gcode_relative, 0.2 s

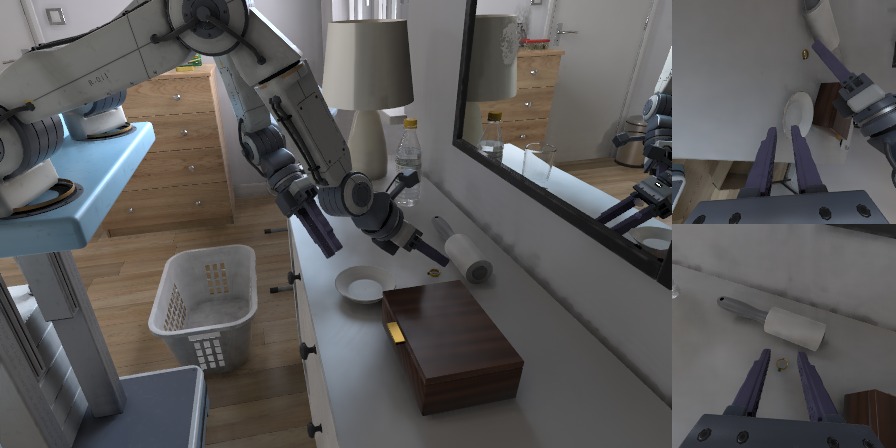R 905 -203 48, 71 21 -67, 29 -96 0, 38. L 724 -152 57, 42 -60 -68, 40 -55 73, 20. Camera 614 -823 466, 16 87 -47, 98 -19 -3

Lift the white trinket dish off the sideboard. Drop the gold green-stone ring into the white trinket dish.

T1 G91 G1 X0.2 Y0.2 Z-12.2
T2 G91 G1 X4.4 Y-10.6 Z-11.2
